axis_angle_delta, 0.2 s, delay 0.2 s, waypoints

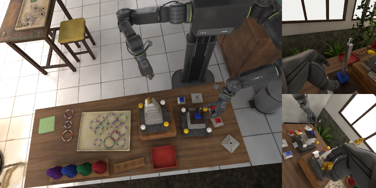R 373 -374 1173, 0 0 -100, 89 45 0, 18, tips 12 24 104, 20 54 105, 6 55 105, -9 36 47, -18 35 43. L 547 -60 1032, 3 -64 -77, -100 -5 0, 28, tips 13 -11 105, 12 -67 106, 5 -36 62, -9 -34 56, -18 -32 50. Base. Camera 896 -281 2073, -41 -14 -90, -3 99 -14

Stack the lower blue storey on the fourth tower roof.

right position: 0.0 0.1 0.0; rotation: -0.70 -0.45 0.56 0.4; gripper: 0.3; thumb: 0.1 1.2 -0.3; index: -0.1 -0.6 -0.2; middle: 0.0 -0.6 -0.2; ring: 0.0 0.0 0.0; little: 0.1 -0.1 0.0
left position: 0.4 -0.6 -0.7; rotation: 0.30 -0.30 0.91 0.7; gripper: 2.8; thumb: 0.0 -0.1 0.0; index: 0.0 0.1 0.0; middle: 0.0 0.0 0.0; ring: 0.0 0.0 0.0; little: 0.0 0.0 0.0
base: 0.0 0.0 0.0
